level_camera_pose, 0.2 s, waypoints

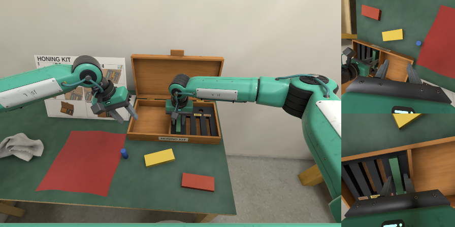R 37 583 461, 0 100 -1, -100 0 5, 32. L -156 448 372, 34 94 -2, -94 34 1, 51. Base. Head 0 48. Camera 1435, 0 75 66, 100 0 0
R509646365500600499400500505032 L461612343534594498406534501051 B500500500 E500500

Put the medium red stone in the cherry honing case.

R511636364500600499400500505038 L468614338530595501406530483054
